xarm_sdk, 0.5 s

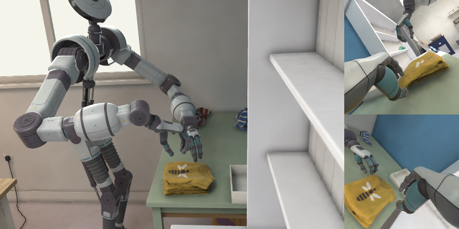R 595 -451 1011, 14 4 -99, 83 54 14, 30, tips 21 33 153, 30 84 155, 6 83 155. L 620 -193 847, 27 -59 -76, -32 69 -65, 41, tips 22 -27 153, 30 -88 155, 6 -89 154. Base. Camera 970 -1756 1685, -27 90 -35, 96 26 -7
right.set_servo_cartesian([594.8, -451.3, 1011.0, 172.1, 2.1, 122.9])
right.set_gripper_position(216)
right.move_thumb(21.4, 32.6, 153.1)
right.move_index(29.6, 83.5, 155.1)
right.move_middle(5.8, 83.1, 154.8)
left.set_servo_cartesian([619.6, -193.4, 847.4, -139.3, -0.2, -154.8])
left.set_gripper_position(292)
left.move_thumb(21.5, -27.4, 152.9)
left.move_index(30.2, -88.5, 154.6)
left.move_middle(6.1, -88.7, 154.1)
base.move(0.0, 0.0, 0.0)

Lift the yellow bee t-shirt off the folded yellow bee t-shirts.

right.set_servo_cartesian([596.1, -452.1, 1010.0, 172.1, 2.1, 122.9])
right.set_gripper_position(215)
right.move_thumb(21.2, 32.4, 153.5)
right.move_index(29.6, 83.9, 154.8)
right.move_middle(5.8, 83.6, 154.7)
left.set_servo_cartesian([650.2, -182.3, 874.7, -136.6, -0.8, -160.5])
left.set_gripper_position(293)
left.move_thumb(21.6, -27.2, 152.9)
left.move_index(30.2, -88.4, 154.6)
left.move_middle(6.1, -88.8, 154.1)
